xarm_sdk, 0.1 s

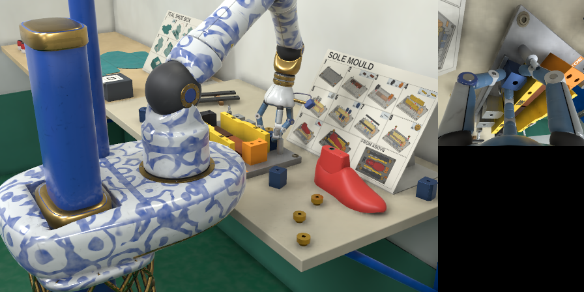R 481 235 880, -21 0 -98, -98 2 21, 32, tips 0 -19 143, 24 10 146, -26 10 146. Base. Camera -402 -961 1487, 47 79 -40, 86 -51 -1
arm.set_servo_cartesian([480.6, 234.6, 879.6, 168.0, 0.0, -91.1])
arm.set_gripper_position(192)
arm.move_thumb(0.0, -18.8, 143.0)
arm.move_index(24.0, 9.9, 145.6)
arm.move_middle(-25.7, 9.6, 145.6)
base.move(0.0, 0.0, 0.0)

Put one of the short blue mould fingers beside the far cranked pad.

arm.set_servo_cartesian([480.6, 234.3, 879.3, 167.9, 0.1, -90.9])
arm.set_gripper_position(266)
arm.move_thumb(0.0, -28.3, 145.0)
arm.move_index(29.0, 15.0, 146.1)
arm.move_middle(-29.2, 15.6, 146.1)
base.move(0.0, -0.1, 0.0)
